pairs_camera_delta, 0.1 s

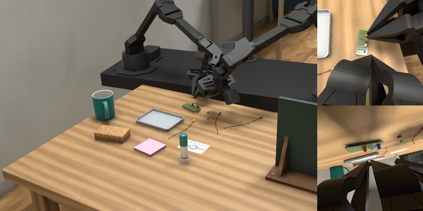R 136 -39 1780, -48 78 -40, 80 20 -57, 4. L 175 -30 1738, -31 57 76, 84 -21 50, 0. Camera 791, -7 -90 -43

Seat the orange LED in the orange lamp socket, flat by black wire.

R: grip=-4 | L: position x=-17 y=+10 z=+1 rotation rx=+7.3 ry=-7.5 rz=-10.4
